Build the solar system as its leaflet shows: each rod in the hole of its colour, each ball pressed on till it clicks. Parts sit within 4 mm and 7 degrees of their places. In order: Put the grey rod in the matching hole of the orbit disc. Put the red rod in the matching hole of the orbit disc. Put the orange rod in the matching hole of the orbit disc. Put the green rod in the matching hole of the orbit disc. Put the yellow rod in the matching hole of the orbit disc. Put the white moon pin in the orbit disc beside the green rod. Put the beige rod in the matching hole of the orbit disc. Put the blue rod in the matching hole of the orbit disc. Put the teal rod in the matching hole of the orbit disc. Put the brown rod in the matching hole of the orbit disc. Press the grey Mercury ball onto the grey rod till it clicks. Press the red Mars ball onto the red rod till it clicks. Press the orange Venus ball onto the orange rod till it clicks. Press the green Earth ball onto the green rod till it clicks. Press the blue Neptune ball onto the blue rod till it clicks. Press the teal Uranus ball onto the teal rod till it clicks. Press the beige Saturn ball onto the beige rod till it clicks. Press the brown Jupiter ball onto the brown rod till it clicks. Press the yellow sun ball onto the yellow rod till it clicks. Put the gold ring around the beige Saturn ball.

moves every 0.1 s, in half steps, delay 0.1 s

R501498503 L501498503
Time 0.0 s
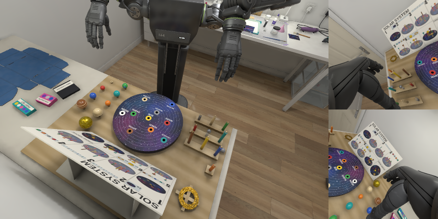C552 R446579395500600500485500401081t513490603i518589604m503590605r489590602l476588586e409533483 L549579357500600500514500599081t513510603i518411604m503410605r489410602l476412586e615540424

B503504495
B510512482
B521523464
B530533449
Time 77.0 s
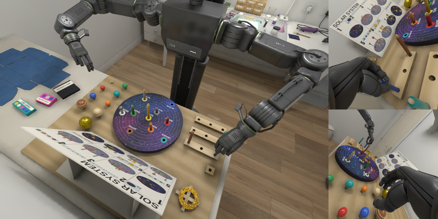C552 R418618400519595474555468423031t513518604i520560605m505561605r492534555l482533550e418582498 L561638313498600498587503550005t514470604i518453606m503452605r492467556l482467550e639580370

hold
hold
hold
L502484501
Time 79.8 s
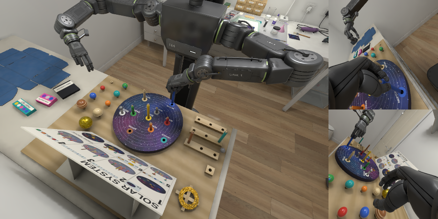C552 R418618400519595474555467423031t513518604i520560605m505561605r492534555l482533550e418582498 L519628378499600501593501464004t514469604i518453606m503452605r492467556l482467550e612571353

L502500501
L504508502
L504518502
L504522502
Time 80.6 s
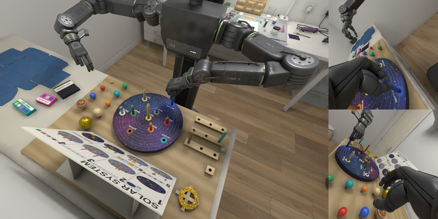C552 R418618400519595474555467423031t513518604i520560605m505561605r492534555l482533550e418583498 L519633378499600501593501464004t514469604i518453606m503452605r492467556l482467550e611573352

L503520499
L504514500
hold
hold
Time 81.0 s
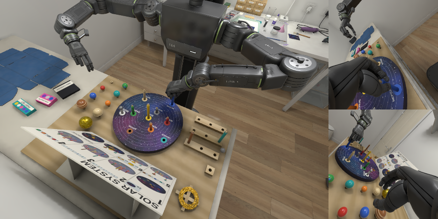C552 R418618400519595474555467423031t513518604i520560605m505561605r492534555l482533550e418583498 L519636378499600501593501464004t514469604i518453606m503453605r492467556l482467550e611575352

hold
hold
Lt499500500m500500501
L502500501t500501500m500501500
Li500499500m500499500
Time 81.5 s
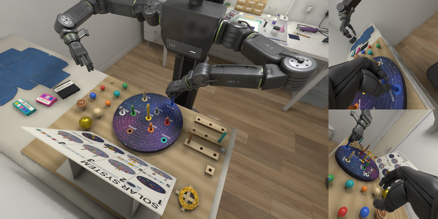C552 R418618400519595474555467423031t513518604i520560605m505561605r492534555l482533550e418583498 L519636378499600501593501464005t514470604i518453606m503452605r492467556l482467550e611575352

L502496501t500501500i500498500m500499499
L502476501t500502500i500497500m500497500
L502452501t500503500i499496500m500497500
L502428501t499507500i500491500m500493500e510464507
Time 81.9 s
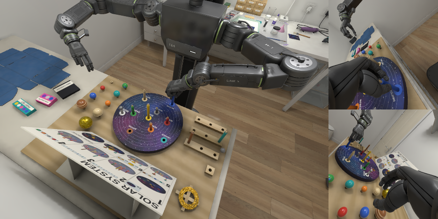C552 R418618400519595474555467423031t513518604i520560605m505561605r492534555l482533550e418583498 L519634378499600501593501464009t514472604i518450606m502450605r492467556l482467550e611575352

L505416498i501493500m502494500e512460511
L525420479500488500500e543466522
L550438456500476500500t499502500i502499499
L569466437500464500500m501499500
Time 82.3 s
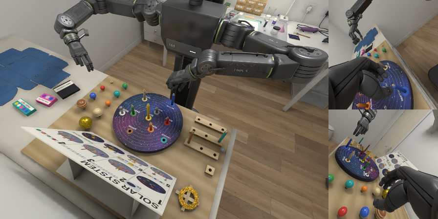C552 R418618400519595474555467423031t513518604i520560605m505561605r492534555l482533550e418582498 L521621376499600501594501467022t513478604i519443606m504443605r492467556l482467550e614568354

L581490427500460500500i501500500
L584504422500458500500
L584512422500456500500
L584514422500456500500
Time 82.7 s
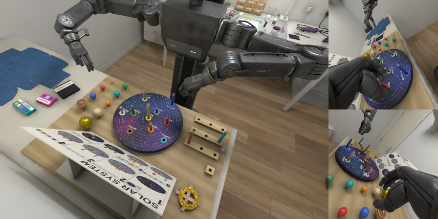C552 R418618400519595474555467423031t513518604i520560605m505561605r492534555l482533550e418582498 L534619363498600501600502491023t513478604i520443605m505443605r492467556l482467550e630571363

L584514422498456499500
L585512420498456499500
L585512420498456499500
L585514420498456499500
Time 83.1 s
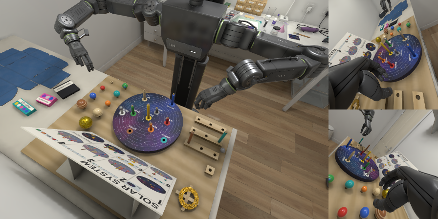C552 R418618400519595474555467423031t513518604i520560605m505561605r492534555l482533550e418582498 L548621349497600500599503517023t513478604i520443606m505443605r492467556l482467550e642577374

L584514422499456497500
L584512422499456497500
L580514425498458499500
L565524441498466499500
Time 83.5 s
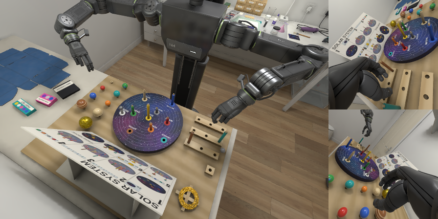C552 R418618400519595474555467423031t513518604i520560605m505561605r492534555l482533550e418582498 L562623335498600499591502542023t513478604i520443606m505443605r492467556l482467550e648581382

L545534461498478499500
L524528481498488499500
hold
L503504499
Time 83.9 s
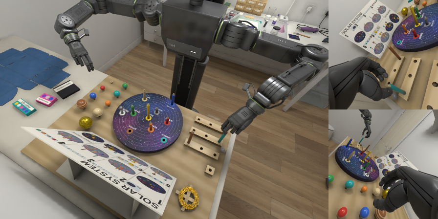C552 R419618400519595474555468423031t513518604i520560605m505561605r492534555l482533550e418583498 L570628328498600499585503553023t513478604i520443606m505443605r492467556l482467550e650582385

hold
hold
L501518503
L499536502
L499546502
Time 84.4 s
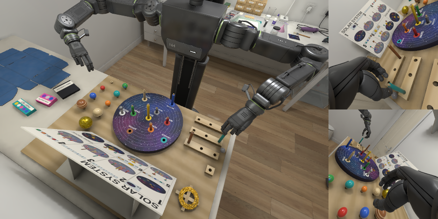C552 R418618400519595474555468423031t513518604i520560605m505561605r492534555l482533550e418582498 L570629328498600498584503554023t513478604i520443606m505443605r492467556l482467550e650582385

L499542502
L501526503
hold
hold
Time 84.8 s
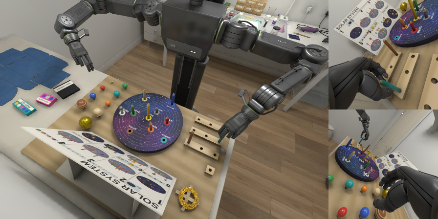C552 R418618400519595474555468423031t513518604i520560605m505561605r492534555l482533550e418583498 L570636328498600498584503554023t513478604i520443606m505443605r492467556l482467550e650583384

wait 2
Lt501491500i498506500m498507501
hold
Li498506500m499508500
Lt500497500i499505500
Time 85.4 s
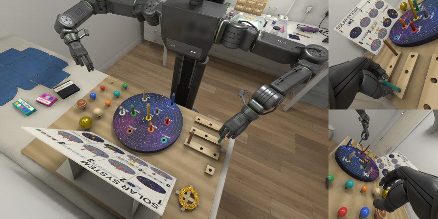C552 R418618400519595474555468423031t513518604i520560605m505561605r492534555l482533550e418583498 L570636328498600498584503554013t514473605i518447606m503447606r492467556l482467550e650583385

hold
Lt499498500m500503499
Lt499497500m500504499
Lt499496499i500502498m500505498
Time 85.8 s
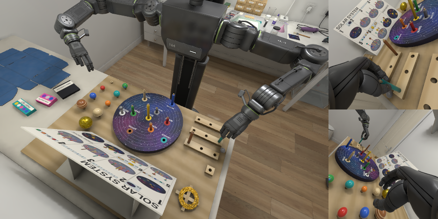C552 R418618400519595474555468423031t513518604i520560605m505561605r492534555l482533550e418583498 L570636328498600498584503554007t514471605i518451606m503451606r492467556l482467550e650583385

Lt499495498i500503498
Lt499494498i500503498m501504498
Lt498493498
hold
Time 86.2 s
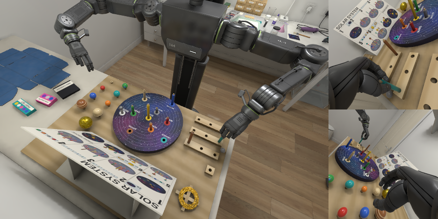C552 R418618400519595474555468423031t513518604i520560605m505561605r492534555l482533550e418583498 L570636328498600498584503554005t513470605i518453604m503452605r492467556l482467550e650583385

hold
L502484501
L502464501
L501442503
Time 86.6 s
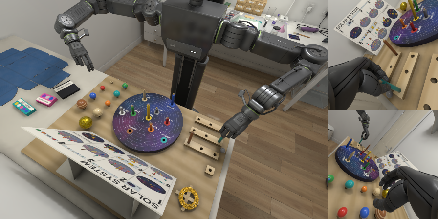C552 R418618400519595474555468423031t513518604i520560605m505561605r492534555l482533550e418583498 L570636328498600498584503554005t513470605i518453604m504452605r492467556l482467550e650583385

L499426502
L495404502
L486388502
L456390502
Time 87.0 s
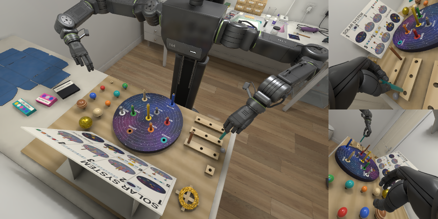C552 R418618400519595474555468423031t513518604i520560605m505561605r492534555l482533550e418583498 L569624328498600498584503554005t512470605i518453604m504452605r492467556l482467550e650582385

Re500502500 L423408500e455458436
L392438500501498498500e436448419
L377460499e420438415
L367474500500496500500
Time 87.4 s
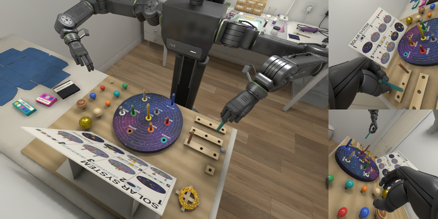C552 R419618400519595474555468423031t513518604i520560605m505561605r492534555l482533550e418583498 L558607328498600498584502554005t512470605i518453604m504452605r492467556l482467550e644576375

L366478502
L366478502
L367480500499498502500
L367488500e379458446
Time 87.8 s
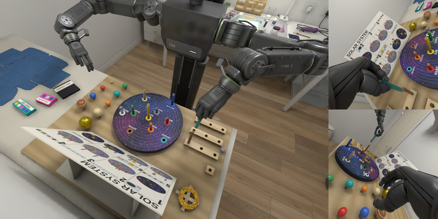C552 R418618400519595474556468423031t513518604i520560605m505561605r492534555l482533550e418583498 L535603328499600499583501555005t512470605i518453604m504452605r492467556l482467550e627566362

L371500500499496502500e381466456
L398534501e405490466
L429570501e433516474
L465598502e463534481
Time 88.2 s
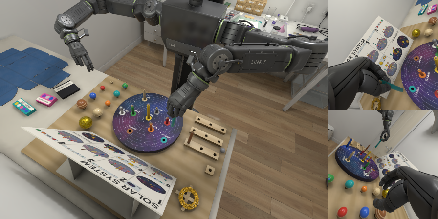C552 R418618400519595474555468423031t513518604i520560605m505561605r492534555l482533550e418582498 L512603327500600499582501557005t512470605i518453604m504452605r492467556l482467550e607560353

L488608501e483546484
L500600500e490542488
L504584502
L504552502
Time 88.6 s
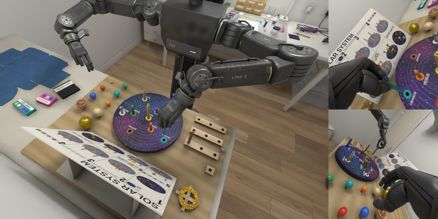C552 R418618400519595474555468423031t513518604i520560605m505561605r492534555l482533550e418582498 L507620327499600499582501557005t512470605i518453604m504452605r492467556l482467550e602566350

hold
hold
hold
hold
